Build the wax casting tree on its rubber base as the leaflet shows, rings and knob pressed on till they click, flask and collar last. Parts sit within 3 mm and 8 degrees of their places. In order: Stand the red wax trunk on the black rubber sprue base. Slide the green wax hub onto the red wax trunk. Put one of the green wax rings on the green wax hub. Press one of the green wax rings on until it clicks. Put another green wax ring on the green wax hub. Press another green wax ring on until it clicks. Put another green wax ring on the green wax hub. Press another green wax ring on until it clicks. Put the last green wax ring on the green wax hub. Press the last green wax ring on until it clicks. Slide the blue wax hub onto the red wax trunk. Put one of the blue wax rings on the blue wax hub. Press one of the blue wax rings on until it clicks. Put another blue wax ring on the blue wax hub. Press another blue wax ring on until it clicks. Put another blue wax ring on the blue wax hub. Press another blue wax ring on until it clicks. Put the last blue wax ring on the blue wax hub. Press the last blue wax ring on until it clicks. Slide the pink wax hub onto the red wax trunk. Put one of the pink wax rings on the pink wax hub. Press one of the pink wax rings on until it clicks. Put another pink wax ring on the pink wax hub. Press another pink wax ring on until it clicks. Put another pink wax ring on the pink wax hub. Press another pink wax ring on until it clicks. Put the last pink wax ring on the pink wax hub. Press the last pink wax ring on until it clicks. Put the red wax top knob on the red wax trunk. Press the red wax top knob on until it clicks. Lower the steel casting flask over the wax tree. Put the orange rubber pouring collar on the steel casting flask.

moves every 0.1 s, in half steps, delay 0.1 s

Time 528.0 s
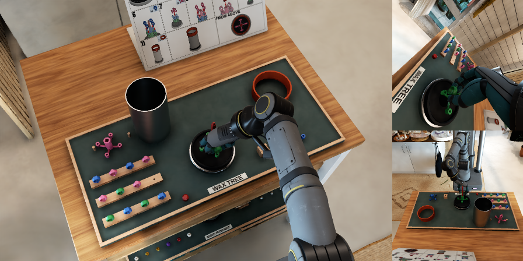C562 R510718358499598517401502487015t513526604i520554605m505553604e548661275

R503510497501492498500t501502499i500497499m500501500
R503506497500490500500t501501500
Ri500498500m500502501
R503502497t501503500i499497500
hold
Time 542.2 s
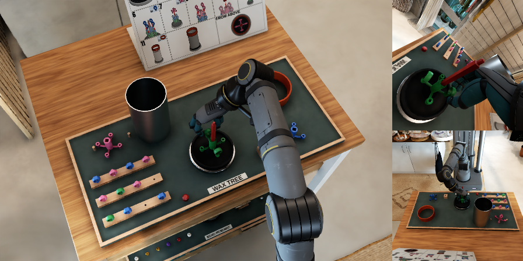C562 R503719371500600503402501480022t513522605i520556606m505556606e542670297

R485476488501500515500
R482492486499500519500
R484502487498500516500
R491512490
R498518493500498504500
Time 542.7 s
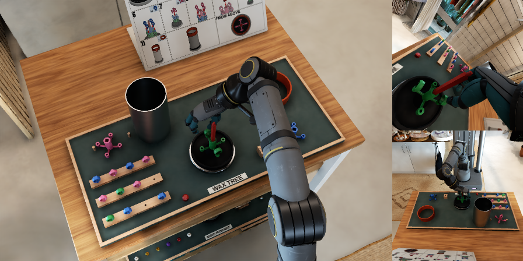C562 R500715370491600503402492479022t513522605i520557605m505556606e543669296

R504520495
R505522498
Rt501499500
hold
R500508496
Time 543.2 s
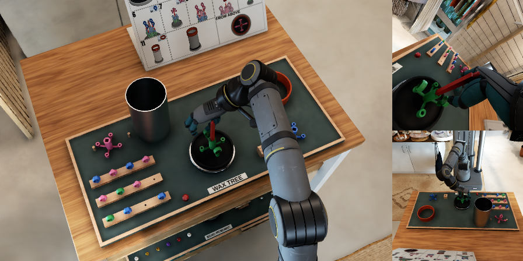C562 R500716370489599503403490479019t512525604i520557605m505556606e543669296

R498496495t501496501
R498484495t501495501
R500476496t501496501
R501478496t500499500
R501488496t500501500
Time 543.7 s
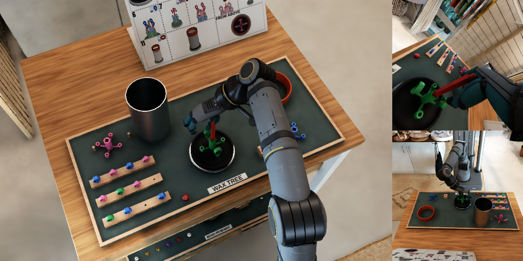C562 R499714370490599503403490479023t513521605i520557605m505556606e543669296

hold
hold
hold
hold
hold
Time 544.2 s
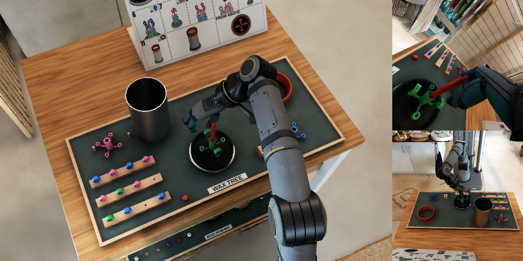C562 R499712370489599503403490479022t513522605i520557605m505556606e543669296

R499490497500504500500
R490482498502510501500t500502500i500498500m500499500
R469484497504520501500t500504499i500499500m500497499
R448496491504530501500t500501500i500499500m500499500
R433506474506538502500
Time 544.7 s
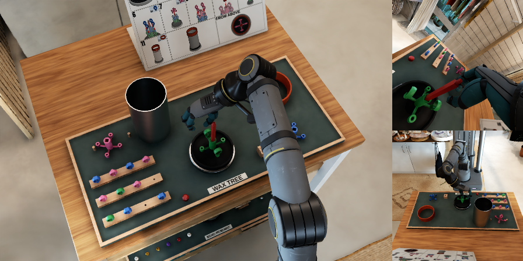C562 R497710370489599504402490483020t513523604i520556605m505555605e543668295

R429512457506542502500
R432514444506544502500
R435516436506546502500
R440516432506546500500
R442516428506546500500
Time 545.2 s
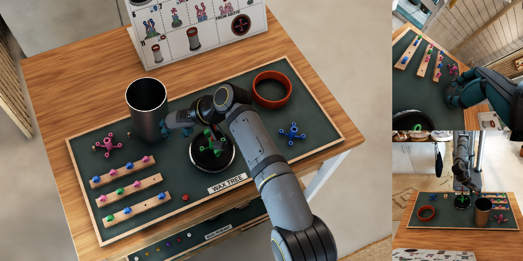C562 R483712362490599510401489513020t513523605i520556605m505555606e543663281

R444516427506546500500
R444516427506546500500
R444516427507546503500
R443516426507546503500
R443516426506546502500
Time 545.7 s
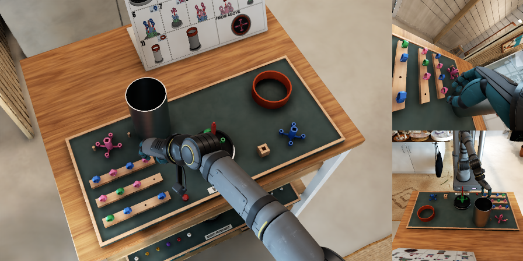C562 R471716348495598517411488545020t513523605i520556605m505555606e548660267

R443516426506546502500
R444518427506546502500
R444518429507546503500
R443520431507546503500
R442518433507546503500
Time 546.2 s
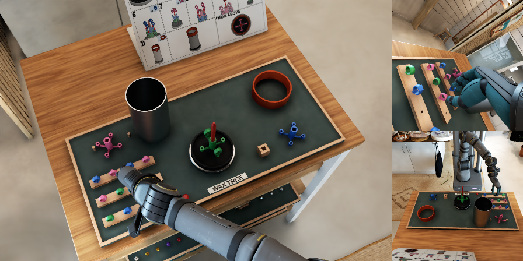C562 R458720333501598522431485570020t513523605i520556605m505555606e546660264

R443520435507546503500
R446522439507544503500
R455522450506534502500
R466522461504522501500
R481516476502512501500
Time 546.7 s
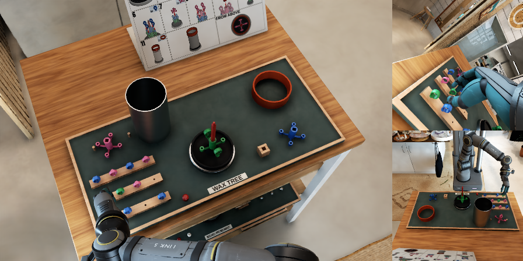C562 R446724320507596525456480588020t513523605i520556605m505555606e534662271

hold
hold
hold
hold
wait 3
R504516500
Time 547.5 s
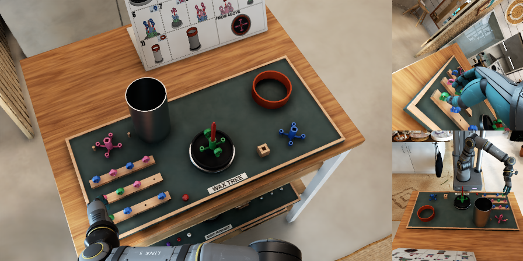C562 R444726317509596526461480590020t513523605i520556605m505555606e530664273

R504530500499500502500
R504538500
R503534497t500503500i500498500m500497500
R503524497t500505500i500496500m500494500
Ri500496500
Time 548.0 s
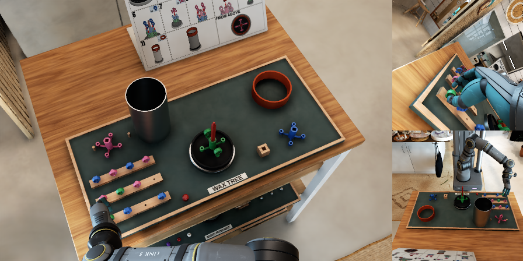C562 R444731317508596525461480590017t513524605i520555605m505554606e529664274

R503506499t500505500i500496500m500495500
Rt500504500i500496500
Rt500501499i499500500m500499499
Rt500507498i499497499m500496498
hold
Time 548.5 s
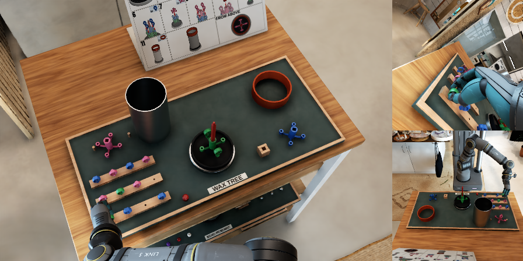C562 R444732317508596525461480590007t513529604i520550605m505548605e528664274

Rt500507498
Rt500505498i500498499m500497499
Rt501506498
Rt501507497i500497499m499496498
Rt501509497
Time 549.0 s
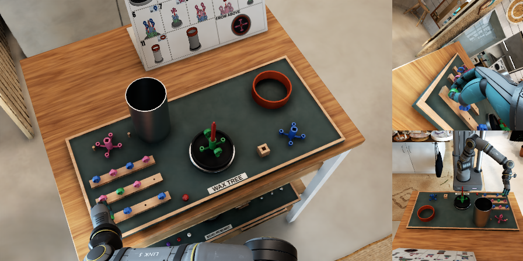C562 R444732317508596525461480590001t513532603i519547604m506546604e528664274

Rt501510497m499495498
Rt501511496i499497499
Rt501512496i499496499m500494498
Rt501511496
Rt501510497i500497500m500495498
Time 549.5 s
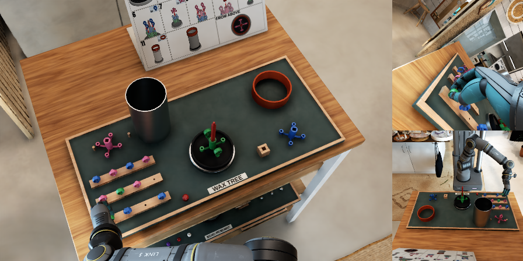C562 R444732317508596525461480590000t513533604i519547604m505545605e528664274

Rt501508497i500498499m500497498
Rt501506498i500499500m500498499
Rt501504499i499500500m500499499
R504490500t501502499i500501500
R504472500m500499500
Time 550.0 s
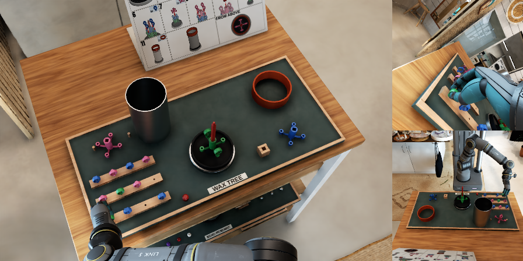C562 R444732317508596525461480590001t513532604i519547605m506545605e528664274

R515450510
R536438529
R562440552t500505499i500498500m499498499
R585450569t500506498m499497498
R600464579t500507498i499497499m499496498
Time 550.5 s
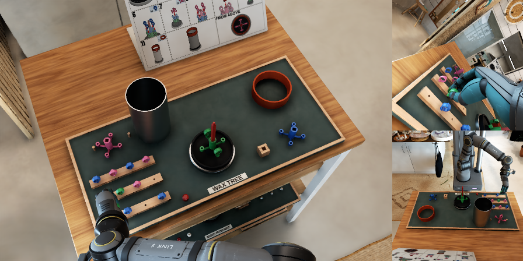C562 R450722323508596525461480590001t513533604i520548605m505545605e534662271

R610476581
R614486583t501507498i499497499
R617492581500500500500m500497499
R617496581t501506498
R615498581t501505498i500498499m500498499
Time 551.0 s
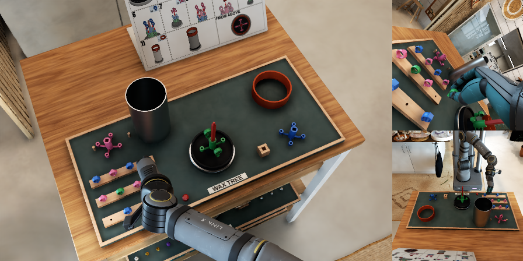C562 R473718341508596525461480590000t513533604i519547605m505545605e548660263

R613498580t501504499i500499500
R611498579t501503499m500499500
R600500569
R578504554
R552506533t500502500i500500499
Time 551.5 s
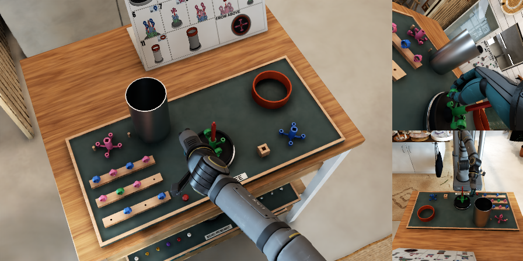C562 R495717358507597525461480590001t513533604i519548605m505545605e553660259

R528504517t500501500m500499500
R511502504t500501500
Rt500500499i500500501
hold
hold
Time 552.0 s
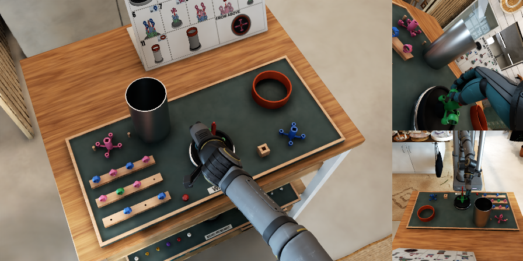C562 R500718361508596525461480590002t513532604i520548605m505545606e553660260

R501502496500498500500t500501500m500499499
Rt500503500i500499499
hold
Rm500499499
Ri500499500m500498499
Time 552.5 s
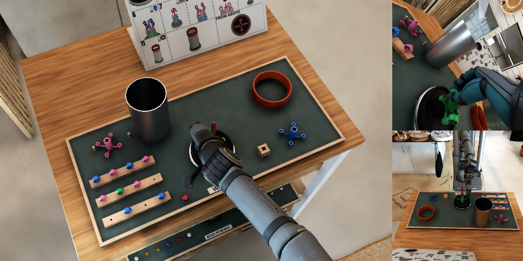C562 R500718361508596525460480589002t513532604i520548605m505545605e553660260

Rm500499500
Rt500501500
hold
Ri500500499
R501500496t500501500i500501500
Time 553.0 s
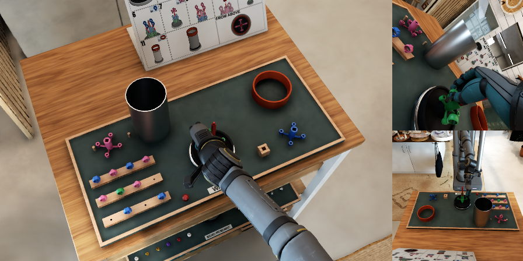C562 R500718361508596525460480589002t513532604i520548605m505545605e553660260

hold
Rt500500499m500500499
Ri500499500
hold
Rt500502500i500498500m500499500
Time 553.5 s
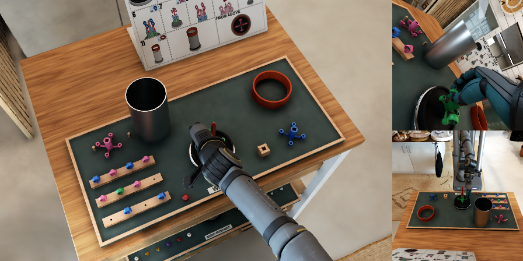C562 R499718361508596525460480589002t513532604i520549605m505545605e553660260

R502502494499492502500t500503500m500498500
R502504494497484501500t500504499i500498499
R503504493495474502500
R502504494492468503500m500498499
R502506494494472504500
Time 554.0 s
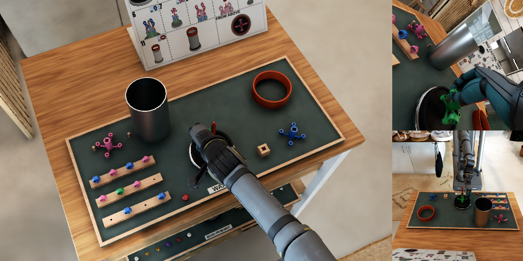C562 R499718361505597524452481585001t512532604i520548605m506544605e554660259

R501508496497480503500
R501512496t501502500i500499500
R502514494m500499500
Rt501501500
hold
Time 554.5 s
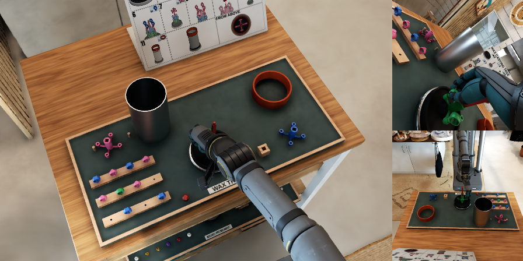C562 R499720361501598522443482580001t513532604i520548605m506544605e556660261

R501502496i499500500
hold
Rt500501500
hold
hold
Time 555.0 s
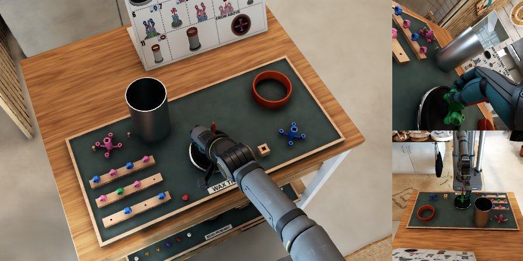C562 R499721361501598522443482580001t513532604i519548605m506544605e556660261

Rt500500499m499500500
R501500496t500500499m500499500
R501498496t500499500i500501500m500501500
Rt500498500i500502500m501502500
Rt500497500i500503500m500503500
R500496496t500496500i500505500m500506500
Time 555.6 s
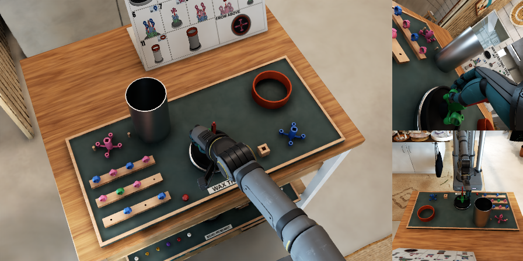C562 R499720361501598522443482580004t513531604i519550605m506546605e556660261

R500482496t500492500i500508500m500511500
R501466498500502500500i500505500m500509500
R499466502499510497500
R497478507496518494500
R493492512495528492500
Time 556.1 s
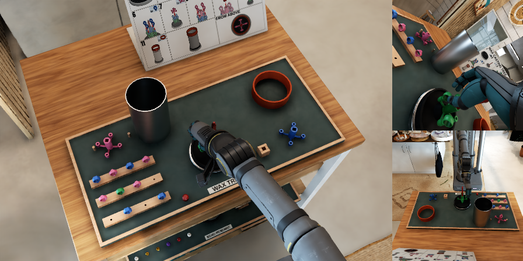C562 R499715361502598522445483582021t513523604i519556605m506556605e556660260

R492498516493532491500
R494500515495528492500
R496500511496522494500
R500500504500512496500
hold
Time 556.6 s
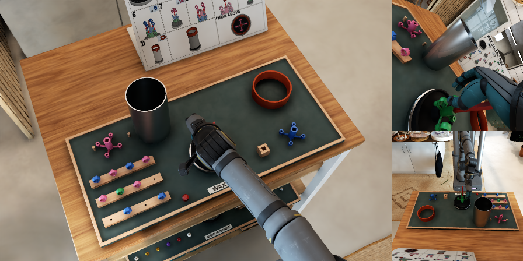C562 R498715364511598516461490591021t513522604i519556605m506556605e550660265

hold
hold
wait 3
R503506499
R503512497499502502500
R503516497
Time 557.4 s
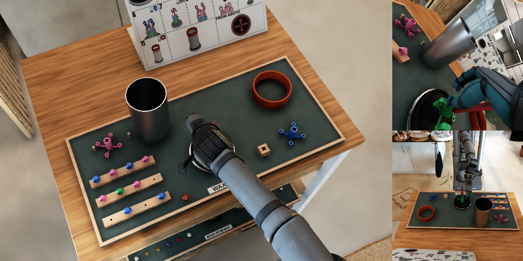C562 R498715365512598516462490592021t513522604i519556605m506556605e550660265

R504516495
R504518495t500499501
R503520497
R505520498t500496502
hold
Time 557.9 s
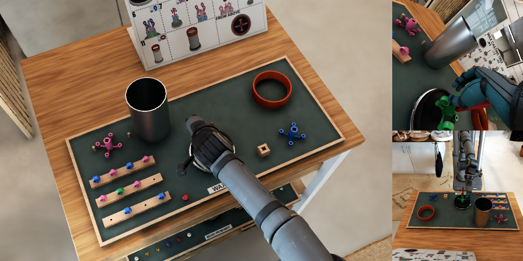C562 R498716364511598516462489592017t513527603i519556605m506556605e550660266

R504508500t500493502
R504498500t500492502
R504486501t500491502
R504476500t500491501
R503478499
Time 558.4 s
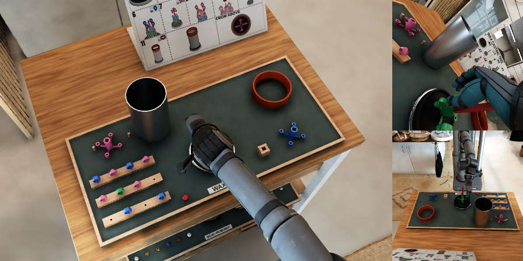C562 R498715365512598515462490592023t513521605i519556605m506556605e550660266

R503486497t500501499
Rt500504499
hold
Rt500503500
hold
hold
